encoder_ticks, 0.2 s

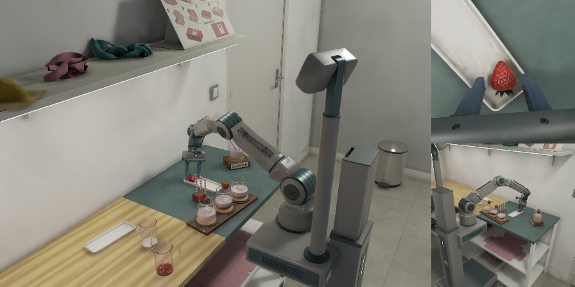R joints 7 60 -22 63 34 70 0, 684 -147 37, -3 26 -97, 58 79 19, 50. Torso joints 529. Base. Camera -399 1248 1015, 51 -76 -42, -84 -55 -2
2131,2736,1801,2763,2440,2842,2052,50,529,0,0,2048

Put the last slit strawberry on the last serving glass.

2130,2743,1804,2767,2443,2829,2050,50,529,0,0,2048
